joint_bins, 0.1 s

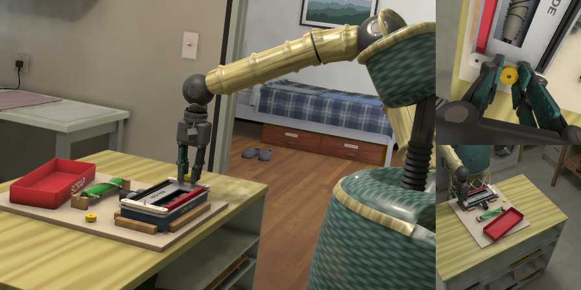R joints 144 15 30 94 -33 -63 95, 772 -112 93, 0 0 -100, 88 48 0, 23. Torso joints 439. Camera -547 1063 575, 70 -68 -22, -67 -73 11

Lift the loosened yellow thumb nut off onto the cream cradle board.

124 134 137 128 118 123 93 0 128
